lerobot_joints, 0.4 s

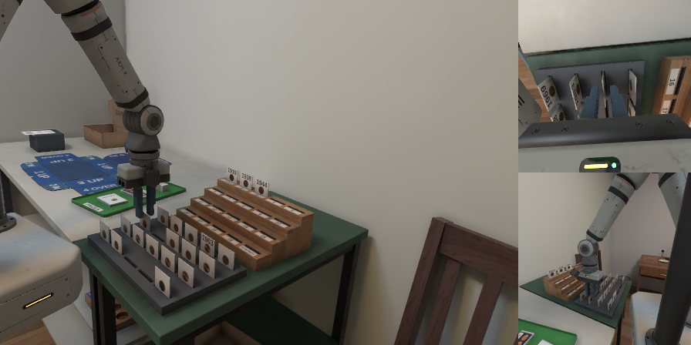R joints -86 22 126 -1 32 -80, 87 409 883, 1 -1 -100, 22 97 -1, 18. Torso joints 472. Base. Camera 733 -137 1238, -50 82 -28, 84 54 8
{"j1.pos": -86.4, "j2.pos": 21.8, "j3.pos": 126.3, "j4.pos": -0.7, "j5.pos": 32.3, "j6.pos": -80.1, "grip.pos": 16, "t1.pos": 472.4, "forward.pos": 0.0, "left.pos": 0.0, "turn_left.pos": 0.0}

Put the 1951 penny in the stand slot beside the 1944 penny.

{"j1.pos": -86.4, "j2.pos": 23.3, "j3.pos": 126.8, "j4.pos": -0.8, "j5.pos": 30.3, "j6.pos": -80.0, "grip.pos": 11, "t1.pos": 472.5, "forward.pos": 0.0, "left.pos": 0.0, "turn_left.pos": 0.0}
